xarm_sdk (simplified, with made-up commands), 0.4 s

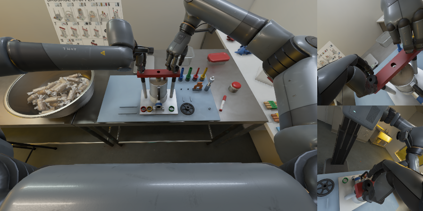R 570 -90 284, 0 0 -100, -71 71 0, 42, tips 17 17 124, 26 76 125, 6 75 124, -13 40 67. L 569 79 280, 0 0 -100, -99 13 0, 27, tips 17 -23 123, 25 -66 125, 6 -67 124, -14 -42 56. Base. Head 0 58. Camera 118 -1 653, 52 0 -85, -1 -100 0
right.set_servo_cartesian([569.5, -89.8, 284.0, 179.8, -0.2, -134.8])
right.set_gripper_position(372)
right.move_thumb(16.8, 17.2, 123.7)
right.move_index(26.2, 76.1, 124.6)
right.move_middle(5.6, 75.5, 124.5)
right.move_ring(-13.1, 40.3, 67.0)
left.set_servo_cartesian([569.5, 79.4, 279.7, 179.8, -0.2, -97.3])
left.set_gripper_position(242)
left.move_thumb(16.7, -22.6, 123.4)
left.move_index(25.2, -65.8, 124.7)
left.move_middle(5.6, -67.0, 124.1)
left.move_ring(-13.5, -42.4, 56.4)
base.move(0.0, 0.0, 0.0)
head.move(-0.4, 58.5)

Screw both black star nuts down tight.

right.set_servo_cartesian([569.7, -89.8, 274.8, 179.8, -0.2, -134.8])
right.set_gripper_position(141)
right.move_thumb(16.8, 24.8, 123.7)
right.move_index(25.8, 67.4, 124.6)
right.move_middle(5.6, 66.7, 124.5)
right.move_ring(-13.1, 40.3, 67.1)
left.set_servo_cartesian([569.7, 79.4, 279.3, 179.7, -0.2, -97.3])
left.set_gripper_position(110)
left.move_thumb(18.2, -40.8, 118.7)
left.move_index(24.3, -56.6, 122.9)
left.move_middle(5.6, -60.1, 121.5)
left.move_ring(-13.3, -41.6, 56.9)
base.move(0.1, 0.0, 0.0)
